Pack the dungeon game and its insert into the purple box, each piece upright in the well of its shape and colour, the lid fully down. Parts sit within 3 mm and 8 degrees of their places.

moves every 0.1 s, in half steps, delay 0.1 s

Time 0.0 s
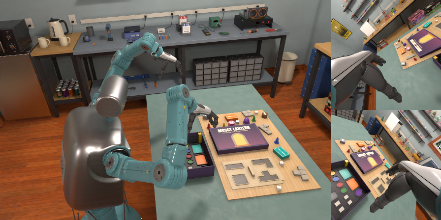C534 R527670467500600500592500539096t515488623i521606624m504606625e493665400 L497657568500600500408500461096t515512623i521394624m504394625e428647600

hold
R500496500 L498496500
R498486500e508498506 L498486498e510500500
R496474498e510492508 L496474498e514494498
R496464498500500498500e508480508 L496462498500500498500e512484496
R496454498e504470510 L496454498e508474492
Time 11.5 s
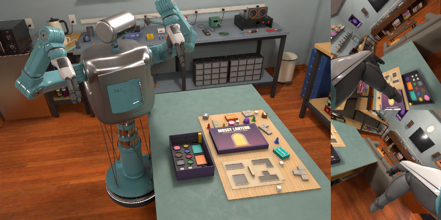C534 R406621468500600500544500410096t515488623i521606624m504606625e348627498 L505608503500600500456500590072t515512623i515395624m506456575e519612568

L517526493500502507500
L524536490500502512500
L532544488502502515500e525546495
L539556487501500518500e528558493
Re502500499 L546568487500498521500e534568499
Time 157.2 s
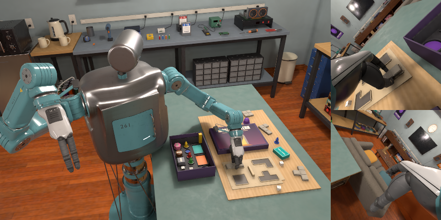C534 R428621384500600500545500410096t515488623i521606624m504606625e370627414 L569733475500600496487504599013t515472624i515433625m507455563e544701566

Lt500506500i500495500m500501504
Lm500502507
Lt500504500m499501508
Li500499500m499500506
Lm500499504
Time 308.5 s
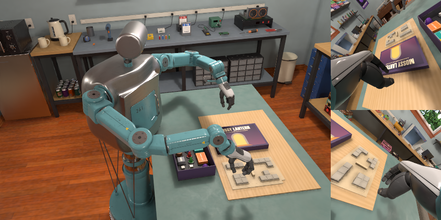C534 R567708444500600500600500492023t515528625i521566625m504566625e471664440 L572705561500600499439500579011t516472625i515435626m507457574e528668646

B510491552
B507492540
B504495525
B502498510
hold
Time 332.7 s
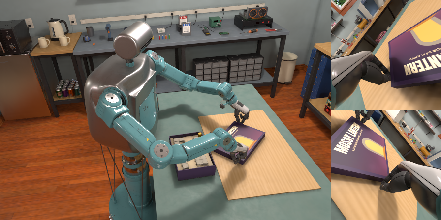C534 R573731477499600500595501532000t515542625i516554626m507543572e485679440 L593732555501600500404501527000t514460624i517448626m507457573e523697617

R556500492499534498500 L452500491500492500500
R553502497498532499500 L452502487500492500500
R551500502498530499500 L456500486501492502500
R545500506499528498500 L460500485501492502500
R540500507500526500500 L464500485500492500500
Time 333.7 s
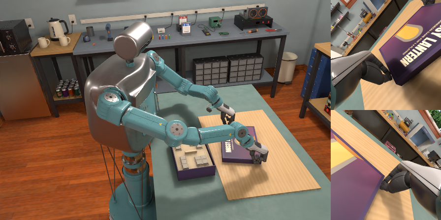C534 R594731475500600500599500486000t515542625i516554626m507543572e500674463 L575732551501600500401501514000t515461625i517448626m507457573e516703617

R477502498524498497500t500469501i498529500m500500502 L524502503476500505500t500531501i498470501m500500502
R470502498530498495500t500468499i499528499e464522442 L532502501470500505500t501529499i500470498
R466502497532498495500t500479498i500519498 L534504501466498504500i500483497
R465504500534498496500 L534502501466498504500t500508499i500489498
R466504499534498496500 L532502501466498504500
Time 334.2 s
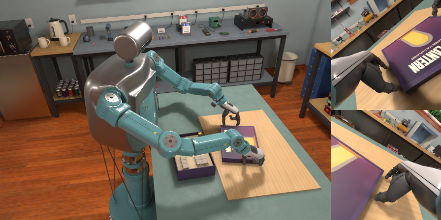C534 R588732474503598521599500487042t515508625i515586626m507543574e492679451 L581732552497598478401500513041t516492625i515416626m507457574e514703622

R468502497534498496500 L532504503468498503500
R472502498530498497500 L528504502471498502500
R477500498524500497500 L521502502476498503500
R485500500516500497500 L513500500484500503500
L506500500
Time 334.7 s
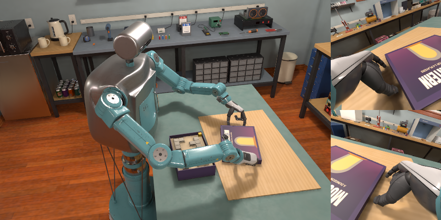C534 R581732475506588547599500488047t515504624i515589625m507543574e482686443 L588732551494588453401500512047t515496625i515411626m507457574e512704624

hold
R500502500
hold
hold
R494500508500502500500 L496502493
R490500515 L492502486500502500500
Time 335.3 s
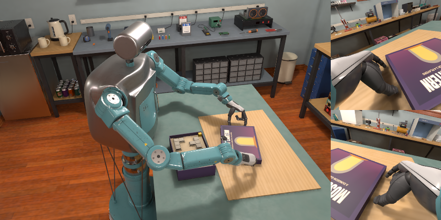C534 R580732475506586550599500488047t515504624i515589625m507543574e481687442 L589732551494587450401500512047t515496625i515411626m507457574e512704624

R490502517498502501500 L494502485
R496502514 L497500488
L498500494
hold
hold
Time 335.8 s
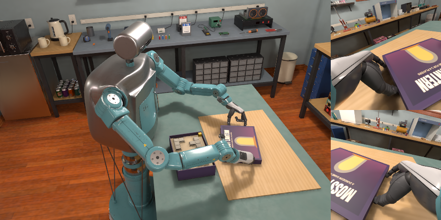C534 R578732478507587549599500487047t515504624i515590625m507543574e480688442 L588732549493587451401500513047t514495625i515411626m507457574e512705622

R501498504 L499500496
R502498508 L498500494
R501500510t501500500i500499500 L497500490t502501500
R501500510t502500500 L499502490i501500500
R501494510 L499496490
R501484510t504500500i502499500 L497486490t504500500i502500500
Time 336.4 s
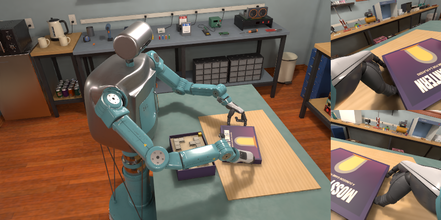C534 R578732479507587549599500487047t513504624i514590625m507543574e480688442 L588732548494587451401500513047t513496624i514411625m507457574e512705622

R500470508 L498470492
R501458510 L498456492t505500500
R501444510t505501501i503499501 L498444492t506500500i503500500
R501434510t506501501 L497434490
R501430510t507501501i504499501 L497430490
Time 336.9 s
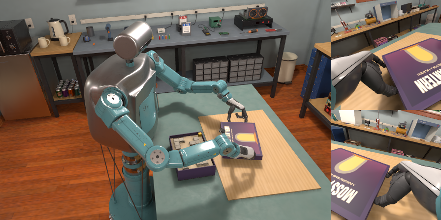C534 R578726479507587548599500486048t512504624i514589625m507543574e481685440 L588726548494587451401500513047t513496624i514411625m507457574e514703622

R501436510 L497434490t507500500
R501452510t504500500i502499500m500500499 L497452490
R499476511t503500500i501499500 Lt508500500i504501501
Rt502500500 L497492490
Rm500500499 Lt508500501i503501501
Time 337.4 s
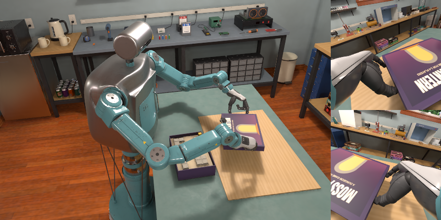C534 R579711479507587548599500486047t513504624i514589625m507543574e482680438 L588711548494587451401500512047t513496624i515410625m507457574e519699622

hold
B499499501
Lt507499500 B495493506
Lt505499500i501500500 B486482515
L495498489t502499500i500501500m500500499 B477470525
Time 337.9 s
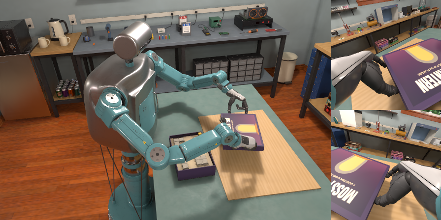C534 R578711479506587548599500487047t511504624i513590625m507543573e482680437 L586711549494587451401500511047t515496624i516411626m507457574e517699622

Lt501499500 B470461533
Lm500500498 B467457537
Li501501500 B468457537
B471461533
B477470526
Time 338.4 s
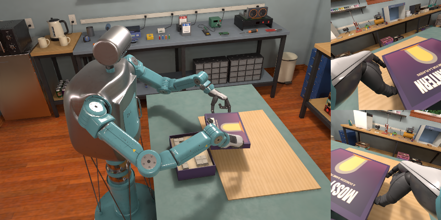C534 R563711482500587549600500500047t512504624i513590625m507543573e474680429 L562711551501587451400500498047t512496624i513411625m507457572e487699616

B486482516
L502502496498502500500 B494493507
R503502512 B492493507
B482485515
B471474526
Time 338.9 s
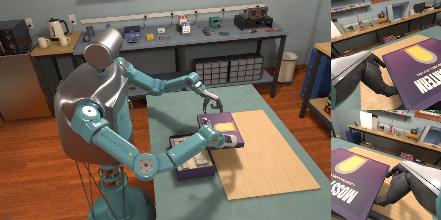C534 R557711483497587549600500506047t512504624i513590625m507543573e470680424 L553712553503587451400500493047t512496624i513411625m507457572e472699612

B463466533
Lm500500501 B459462536
B459463535
B464468532
B472475525
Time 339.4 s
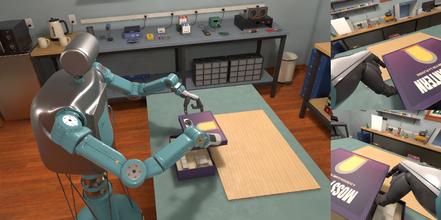C534 R538711486491587548598500518047t512504624i513590625m507543573e460680417 L525711554510587452402500481047t512496624i513411625m507457573e440699604

B483485515
hold
hold
R489502483502502500500 L498500468498504500500 B500500500
R477500452 L491498437498506498500
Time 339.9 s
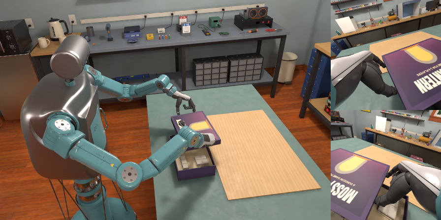C534 R532711486489587548598500522047t512504624i513590625m507543573e456680414 L517711554511587452403500477047t512496624i513411625m507457573e426699599

R467500429504504498500 L484494417500508496500
R465502427504506498500 L486498415500508498500
R465504429504506498500 L486500417500508498500
R467502429504504498500 L484498417500508498500
R474508442502502500500 L487502429500508498500
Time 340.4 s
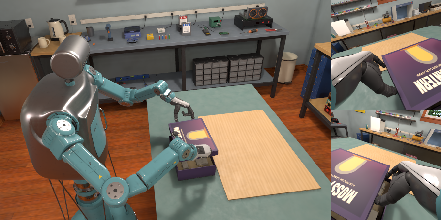C534 R525711467494587550599498515047t512504624i513589625m507543573e446682398 L514711535510587453402502482047t511496624i513411625m507457573e429702591

R483514461502502500500 L494512447498506498500
R489512485 L496512470
L497504484
hold
hold
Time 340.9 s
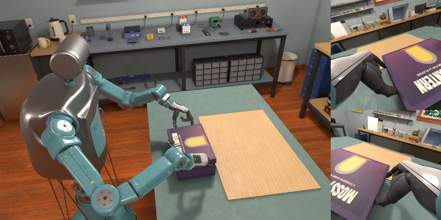C534 R522713458495586550599497513047t512504624i513590625m507543573e440682390 L512713527510588453401503485047t512496624i513411625m507457573e430704586

R498506504 L501504488500502500500
R494516502504500500500 L499510486
R494520502 L499514488
R498516506502498500500 L499514492
R503510512 L502510496
R507508517 L506508500
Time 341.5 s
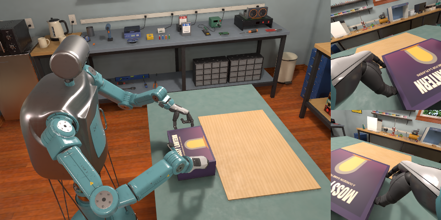C534 R521717458496586551599497513047t512504624i513590625m507543573e439683390 L512715526510588453401503485047t512496624i513411625m507457573e430705585

R505508516500498502500 L506514500496502502500
R501512512498498504500 L502520496496502504500
R497518510498498504500 L500524494496502504500
R497520508498498504500 L501522492496502504500
R497520508 L501520492
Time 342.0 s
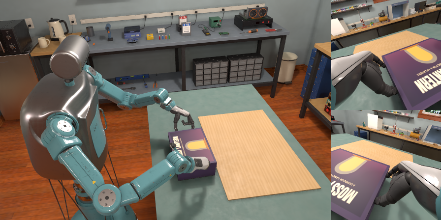C534 R523719459494587549599500513047t511504624i513589625m507543573e440684392 L513720527507587452401501485047t512496624i513411625m507457573e429705586

R497518508 L501516492
R497514508 L499514492
R497508510 L499508492
R497504510
hold
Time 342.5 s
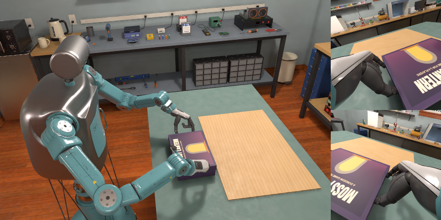C534 R523723459493587548599501513047t512504624i513590625m507543573e440685393 L513724527507587451401499486047t512496624i513411625m507457573e428706585

L499500492
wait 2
R500500496 L498500504
R499496486 L495496516
R493476483 L487476515498500500500
R481452489m500500502e492474473 L479454508i500499500m500500501
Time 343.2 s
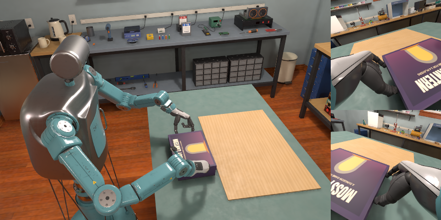C534 R523723457492587549599501514047t514504625i515589625m507543573e440685393 L513723528506587451401499486047t515496624i515412625m507457573e427706586

R465440485 L464442503i500499500
R461452483 L462452503
R477478490 L476476502
R494494498
R502500500500500502500
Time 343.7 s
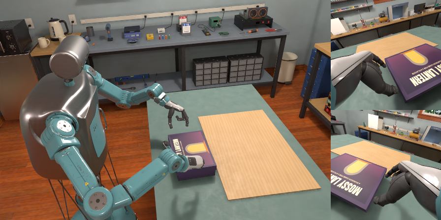C534 R516712454493587549599500514047t515504625i515589626m507543575e436680385 L505712530507587450401500486047t515495624i515411625m507457574e426705590

hold
R500500500
R500500500
R499486490 L495486510
R494466473 L486466523
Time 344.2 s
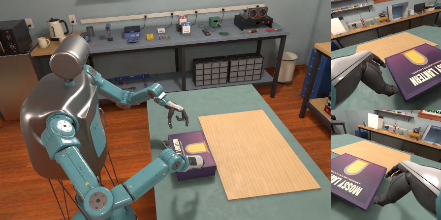C534 R516712454492587549599501514047t515504625i515589626m507543575e436680385 L505713530507587450401499486047t515495624i515411625m507457574e426705590

R489446459 L479448537
R487436455 L477438542
R489438455i499501500 L477438540
R489448461 L479446535
R492464473 L486464523
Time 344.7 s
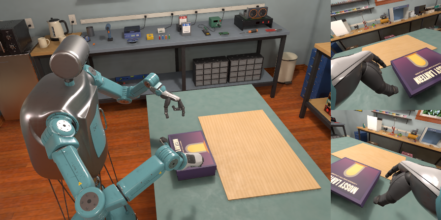C534 R514699444492587549599501514047t515504625i515589626m507543575e433673379 L500700539507586450401500486047t515495624i515411625m507457574e426700597

R497484488
hold
hold
R500500500
hold
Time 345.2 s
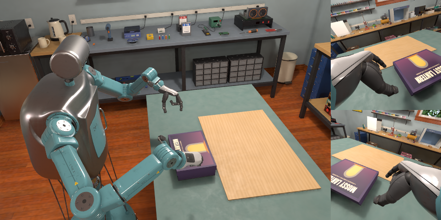C534 R513695441492587549599501514047t515504625i515590626m507543575e431671378 L499695541507587450401499486047t515495624i515411625m507457574e426699599

L500500500
hold
hold
hold
hold
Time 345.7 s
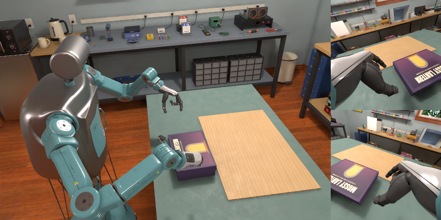C534 R513695441492587549599501514047t515504625i515590626m507543575e431670378 L499695541507587450401499486047t515495624i515411625m507457574e426698599

hold
hold
hold
hold
hold
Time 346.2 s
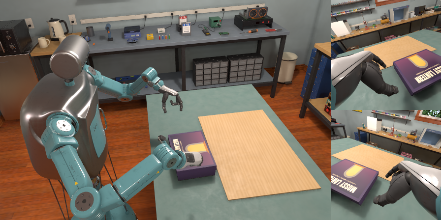C534 R513695441492587549599501514047t515504625i515590626m507543575e431670378 L499695541507587450401499486047t515495624i515411625m507457574e426698599

done
